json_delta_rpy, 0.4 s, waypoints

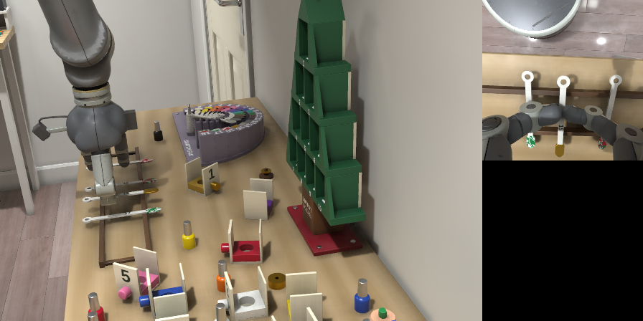R 459 -74 30, 1 2 -100, 53 85 2, 1, tips 0 -14 158, 30 121 160, 0 11 160, -30 120 161. Camera -6 -944 513, 61 68 -41, 72 -69 -6

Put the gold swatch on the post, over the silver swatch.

{"arm": {"position": {"x": 0.0, "y": 0.0, "z": 10.9}, "grip": 0.00, "thumb": {"thumb_x": 0.0, "thumb_y": 0.6, "thumb_z": -0.6}, "index": {"index_x": 0.0, "index_y": 1.3, "index_z": -1.0}, "middle": {"middle_x": 0.0, "middle_y": -0.5, "middle_z": -0.6}, "ring": {"ring_x": 0.0, "ring_y": 1.9, "ring_z": -1.8}}}
